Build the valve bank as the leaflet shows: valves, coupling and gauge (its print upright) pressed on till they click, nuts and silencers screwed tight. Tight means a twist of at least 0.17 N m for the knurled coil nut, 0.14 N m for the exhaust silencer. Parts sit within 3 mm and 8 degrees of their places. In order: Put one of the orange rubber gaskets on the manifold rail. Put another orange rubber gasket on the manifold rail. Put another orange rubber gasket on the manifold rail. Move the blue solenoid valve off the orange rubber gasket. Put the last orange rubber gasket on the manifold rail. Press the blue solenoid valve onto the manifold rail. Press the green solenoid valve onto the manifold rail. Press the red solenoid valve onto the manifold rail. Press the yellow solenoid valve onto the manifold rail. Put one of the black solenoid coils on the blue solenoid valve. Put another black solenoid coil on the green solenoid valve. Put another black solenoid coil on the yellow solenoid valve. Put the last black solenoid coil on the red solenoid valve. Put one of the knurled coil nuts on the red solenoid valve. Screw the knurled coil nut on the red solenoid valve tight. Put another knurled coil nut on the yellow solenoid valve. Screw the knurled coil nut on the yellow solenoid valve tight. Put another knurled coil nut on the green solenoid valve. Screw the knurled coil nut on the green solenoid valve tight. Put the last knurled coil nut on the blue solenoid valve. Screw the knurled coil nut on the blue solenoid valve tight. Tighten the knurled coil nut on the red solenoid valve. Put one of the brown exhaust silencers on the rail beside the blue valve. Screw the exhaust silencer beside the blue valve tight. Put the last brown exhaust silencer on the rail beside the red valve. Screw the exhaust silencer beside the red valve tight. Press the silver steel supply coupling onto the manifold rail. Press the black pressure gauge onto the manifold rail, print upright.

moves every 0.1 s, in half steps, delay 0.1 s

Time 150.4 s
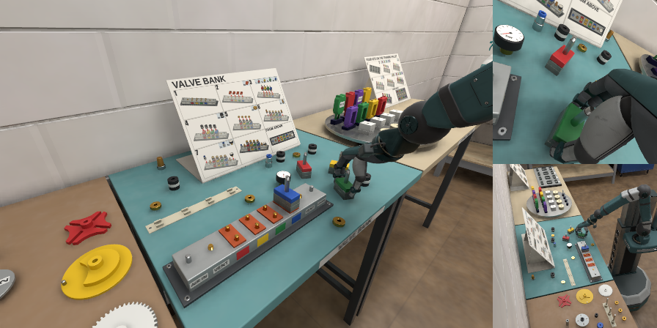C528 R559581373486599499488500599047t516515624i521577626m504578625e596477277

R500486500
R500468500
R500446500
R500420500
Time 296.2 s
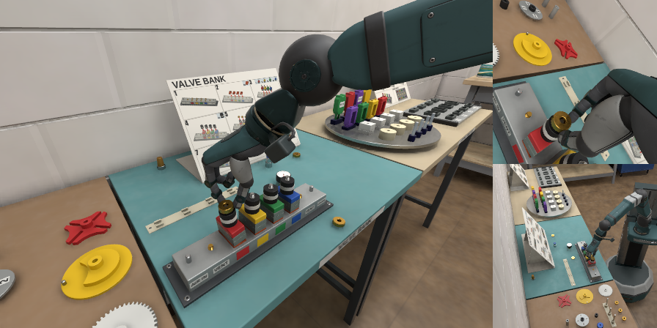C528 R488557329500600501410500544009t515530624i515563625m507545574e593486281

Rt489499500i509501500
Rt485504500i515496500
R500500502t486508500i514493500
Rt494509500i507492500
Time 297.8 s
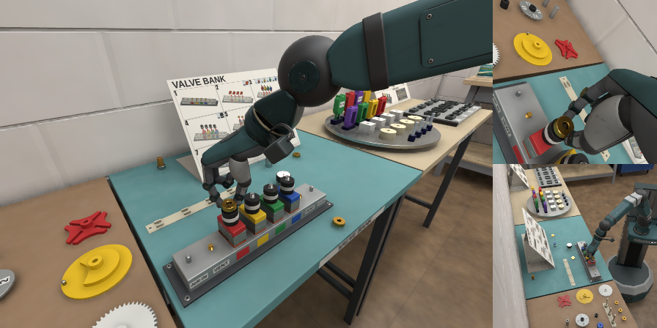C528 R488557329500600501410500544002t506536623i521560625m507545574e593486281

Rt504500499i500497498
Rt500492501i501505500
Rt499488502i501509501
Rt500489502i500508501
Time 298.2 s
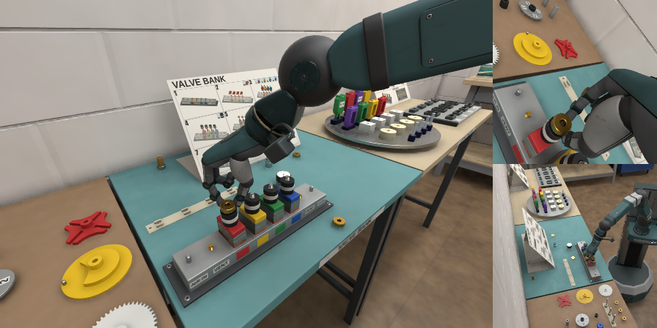C528 R488557329500600501410500544009t510530624i521563625m507545574e593486281

Rt502494501i498505501
R500500500t504497500i496502500
Rt505499500i496501500
Rt499500500i501500500
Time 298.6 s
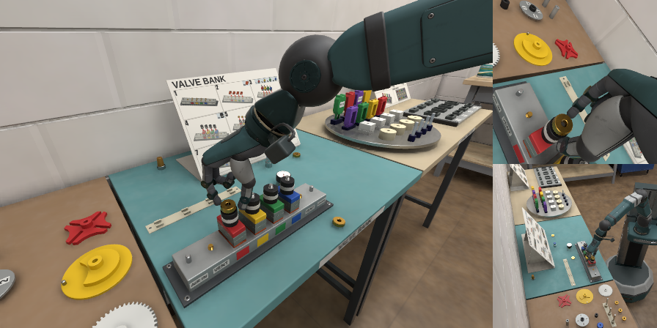C528 R488557329500600501410500544018t513524624i517568625m507545574e593486280

R500500502t501500500i499501500m500499500
Rt502500500i498501500m499499500
Rt503499500i497502500
R500494500t502497500i499503500
R500484500
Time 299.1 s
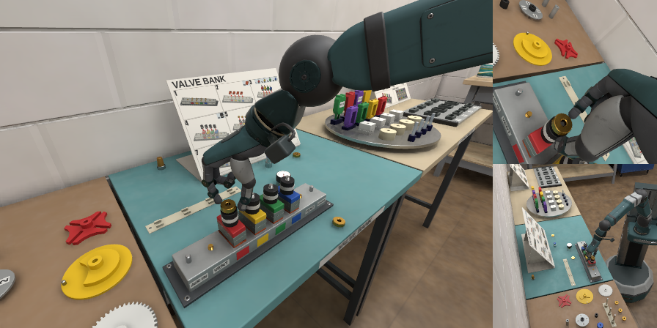C528 R488557329500600501410500544018t515524625i516569625m506544574e593486281

R500474498
R502472498
R498478492
R497486486
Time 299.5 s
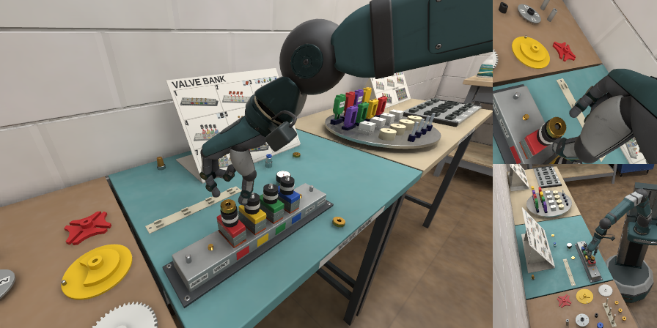C528 R488553329500600501410500544022t515521625i516572625m506544574e594486280

R495494487498500500500
R498498492
hold
hold
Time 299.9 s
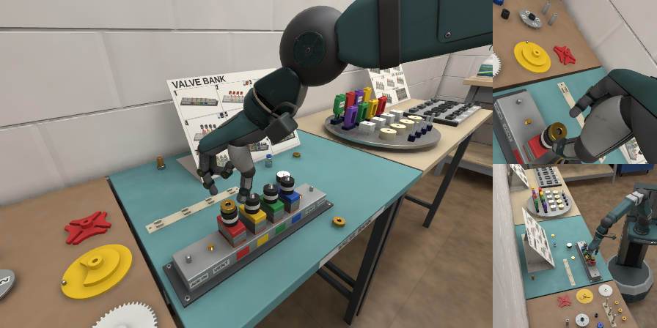C528 R487551326500600500410500544022t515521625i516572625m506544574e594486279

R500502500t500501500i500499500
R500514500
R500526500
R500528500
R498520500
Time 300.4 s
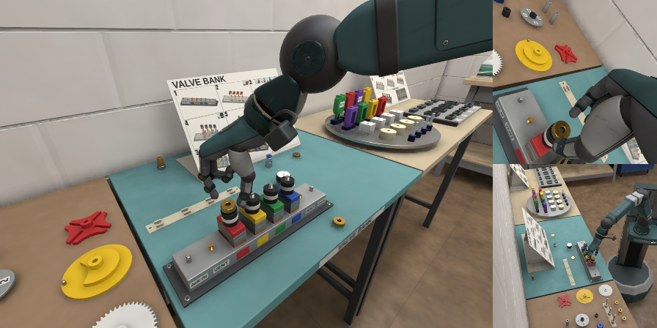C528 R487554326500600500410500544021t516522625i516571625m506544574e594486280

R500510500
R500504500
hold
hold
Rt500505500i500496500
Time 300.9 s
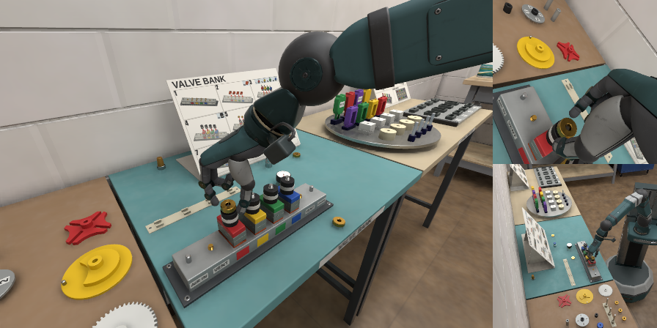C528 R487556326500600500410500544021t516522625i516571625m506544574e593486280

hold
Rt499505500i499495500
Rt499505500i499495500
Rt499500500i500495500
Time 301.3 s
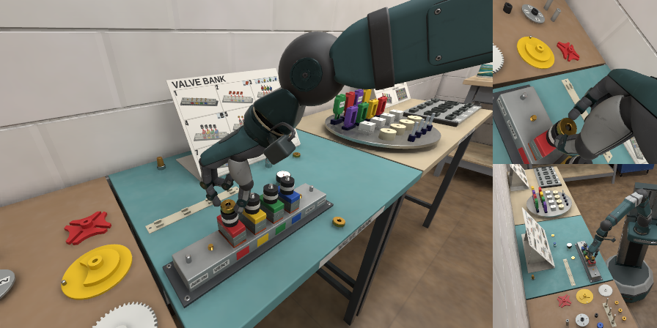C528 R487556326500600500410500544014t515526625i515567625m506544574e593486280

Rt500499500i500495500
Rt500502499i500499499
Rt501510498i501493498m500500499
Rt501517496i502487496m500500497
Rt502520494i503483494
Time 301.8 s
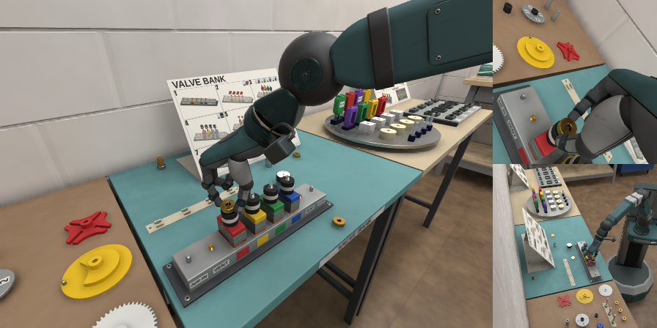C528 R487556326500600500410500544010t515528624i515563625m506544573e593486280

Ri503483494m500500497
Rt503519494m500500497
R500500502m500500497
R501500504m500500497
R502502508
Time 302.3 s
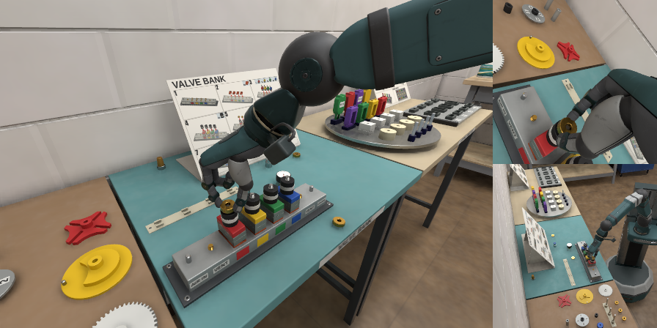C528 R487556326500600500410500544009t515529624i516562625m506544569e593486280

R502504510m500500497
R502506510500502500500
R502506510m500500497
R502508510
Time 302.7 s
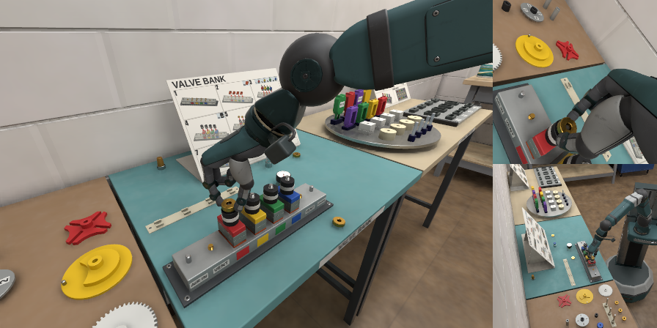C528 R488557327500600500410500544009t515529624i516562625m506544566e593486280

R501510506
R501514504t503519494m500501499
R500518502
R500520502
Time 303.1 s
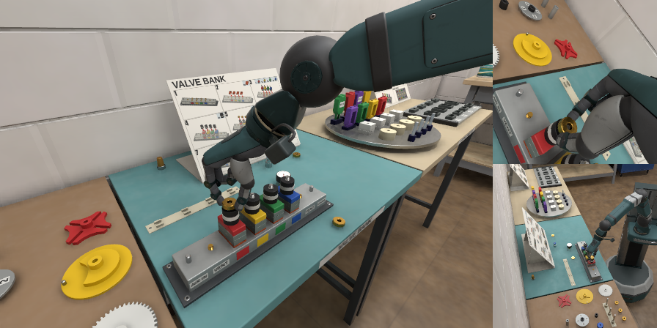C528 R488557328500600500410500544009t515529624i516563625m506544564e593486280

R500520500
R498520500
hold
R500514500t505519495
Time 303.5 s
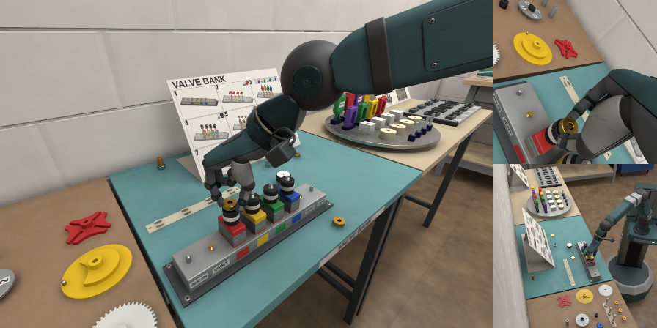C528 R488558329499600500410499544010t514529624i516562625m506545563e593486281

R500506500
R500502500
R500498500
R500496500
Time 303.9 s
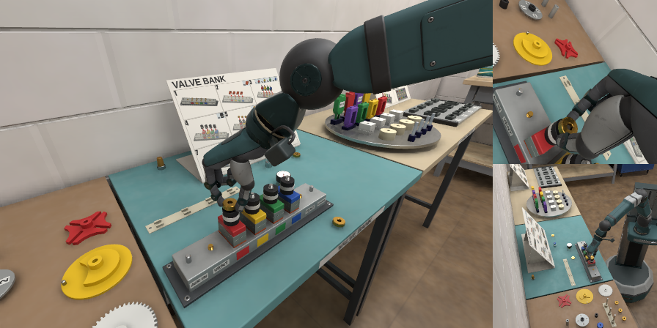C528 R488558329500600500410500544010t514529624i516562625m506545563e593486281

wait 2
Rt506520494
Rt504515496i501488497
Rt501505499i500496499
Rt500499500i500501500
Rt500497500i500503500
Rt500495500i500505500
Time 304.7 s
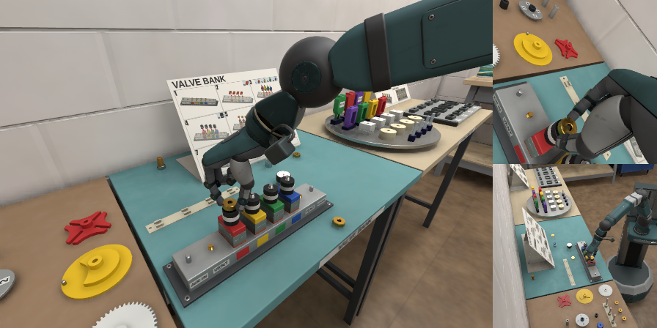C528 R488557328500600500410500544012t514527625i516564625m506545563e593486280

Rt501495500i500506500m500498503
Rt501497500m500498507
Rt501499500m500499509
Rt500501500i499501500
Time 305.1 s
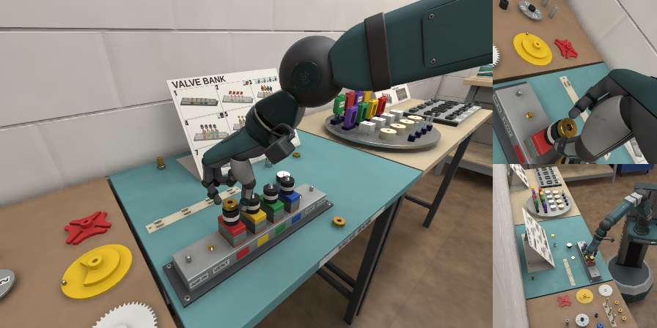C528 R488557328500600500410500545019t515522625i516570625m506543568e593486280

Rt500501500m500501504
hold
R500500502
Rm500500501
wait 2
R500498498
hold
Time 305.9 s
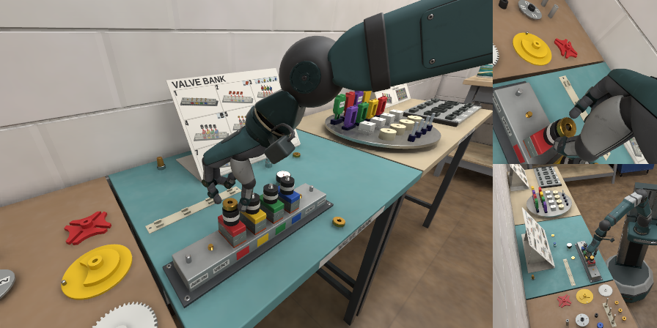C528 R488557329500600500410500545019t515523625i515571625m506543574e593486281

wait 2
Rt500506500i500495500
hold
Rt500506500i500495500
Rt500500499i500495500
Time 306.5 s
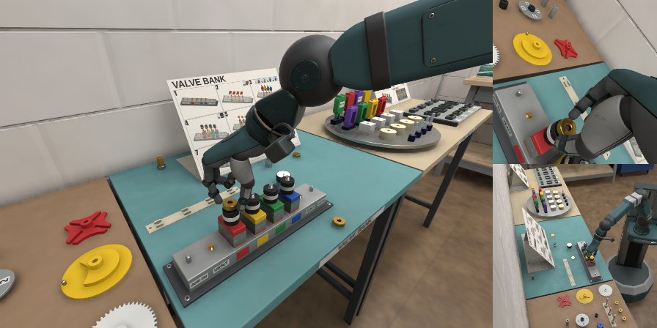C528 R488557329500600500410500545014t515527625i515567625m506543574e593486280

Ri500495500
Ri500495500
Rt501508499i501496499
Rt502514497i502491497m500500497
Rt502519496i503486495
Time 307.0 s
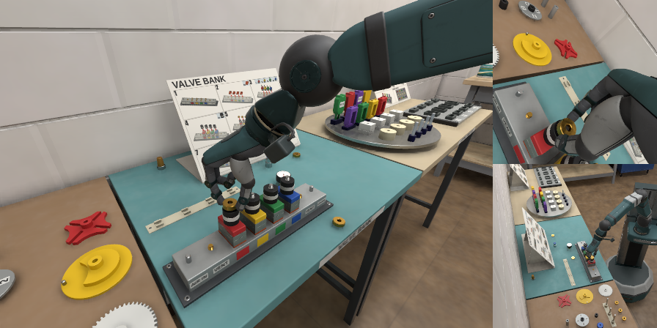C528 R488557329500600500410500545011t515527624i516563626m506543574e593486280

Rt502517495i502486495m500500497
Ri502486495m500500497
Ri501486495m500500497
Rm500500497
hold
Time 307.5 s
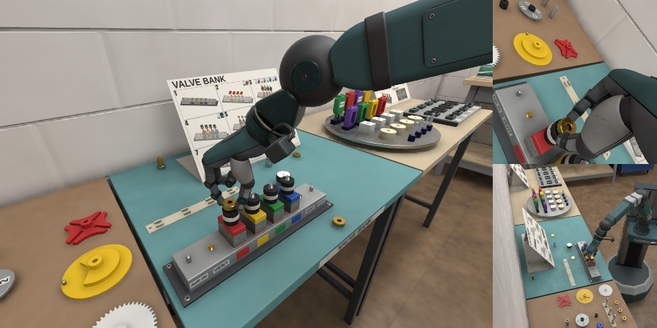C528 R488557328500600500410500544009t515529624i516562625m506544569e593486280

Rm500500497
hold
Rm500500497
hold
hold
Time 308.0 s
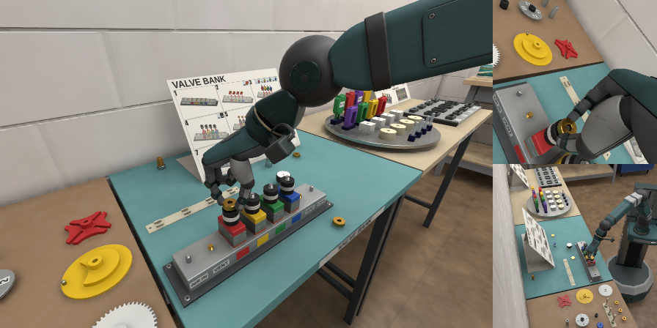C528 R488557328500600500410500544009t514529624i515562625m507544564e593486280

Rm500501498
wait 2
Rt501508498i501492498m500499502
Rt500496500i500504500m500499503
Rt498496500i502505500m500499504
Rt493498500i506503500m500500503
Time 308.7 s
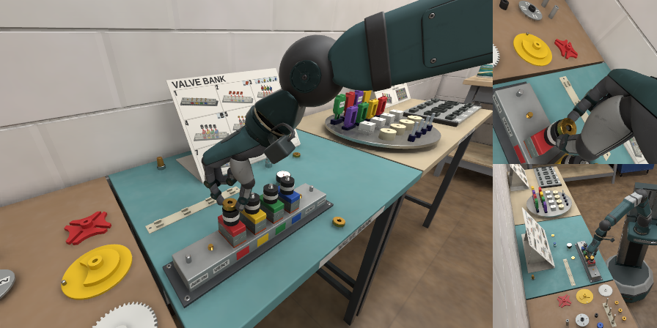C528 R488557328500600500410500544014t514526624i516565625m507544566e593486280

Rt488503500i511498500m500500502
Rt487506500i513493500m500500502
Rt492508500i509492500
Rt500510500i501491499m500500502
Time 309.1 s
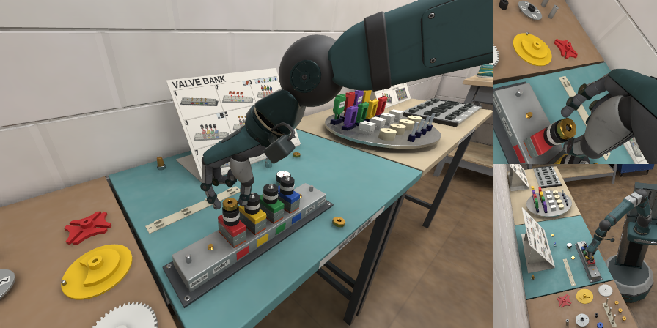C528 R488557329500600500410500545009t501529624i529562625m507543568e593486280

Rt509514499i494487496
Rt512515497i491485494
Rt514509499i494489496
hold
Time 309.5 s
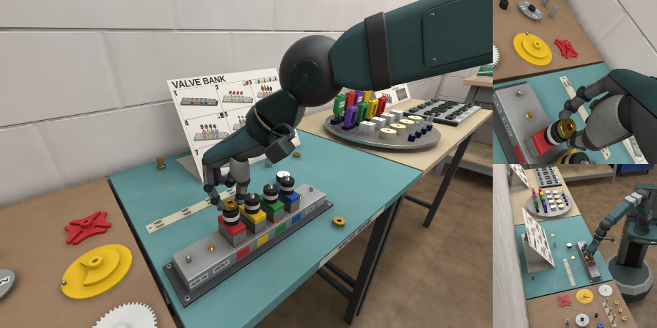C528 R488557328500600500410500544000t501536624i527556625m507543570e593486280

R500500502t515509498i495489495m500500501
Rt515510497i494488494
Rt515511496i493488494
Rt516512496i494488494
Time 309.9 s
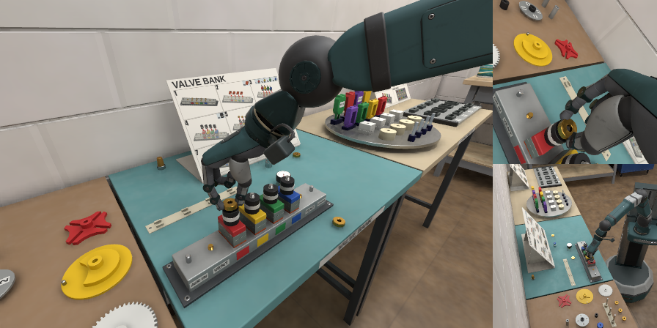C528 R488557328500600500410500544002t502533623i524557625m507543570e593486280

Rt517513496i495488494
Ri496487495
hold
Rt510496501i497503500
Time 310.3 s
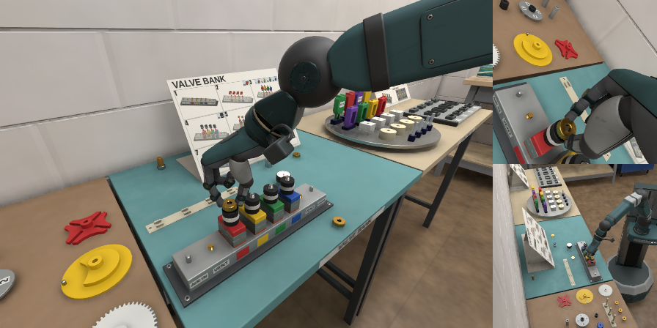C528 R488557329500600500410500544005t506532623i517560625m507543570e593486280

Rt508492501i498506500
Ri499506500
Rt501497500i504504500
Rt491501500i510499500
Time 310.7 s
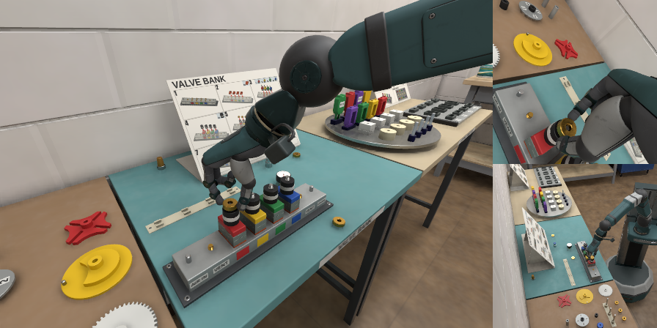C528 R488557328500600500410500544015t513525624i517566625m507544570e593486280

Rt486505500i513495500
R500500502t488507500i511493500
Rt496509500i504492499
Rt506513499i496488497
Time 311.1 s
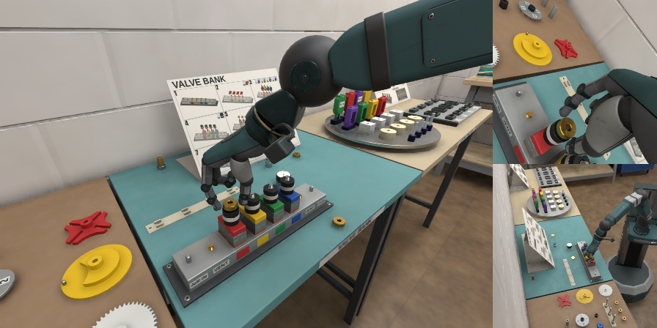C528 R488557329500600500410500545007t499530624i530561625m507544570e593486281

Rt512515498i491485495
Rt514509499i493488496
Ri494489496
Ri496489496
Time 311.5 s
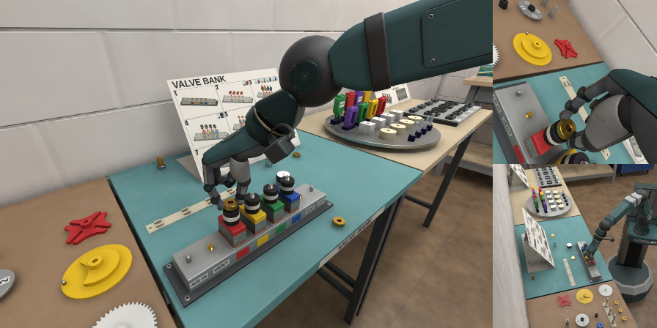C528 R488557329500600500410500545000t502535624i526556625m507544570e593486281

Rt513510498i495489495
Rt514510498
Rt515510497
R502500502t515511497i495488495
Rt516511497
